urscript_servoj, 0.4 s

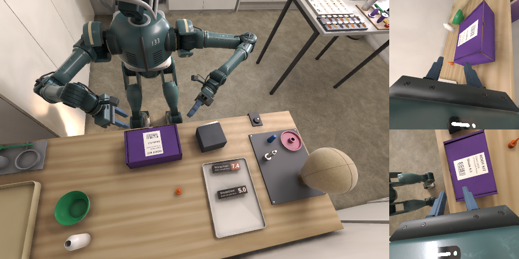R joints 88 33 -55 86 -76 99 -33, 493 -99 193, 0 50 -87, 100 2 1, 40. L joints 110 78 -107 127 -90 16 -67, 481 172 168, 66 -70 -29, -42 -1 -91, 50. Torso joints 251. Base. Camera 883 52 853, -42 16 -89, 18 98 9
servoj([1.5387, 0.5782, -0.9633, 1.4960, -1.3242, 1.7292, -0.5821]) # right
rq_move(162) # right
servoj([1.9143, 1.3603, -1.8653, 2.2134, -1.5745, 0.2854, -1.1630]) # left
rq_move(139) # left
set_torso([0.251])
set_base([0.000, 0.000, 0.0000])

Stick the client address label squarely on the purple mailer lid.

halt
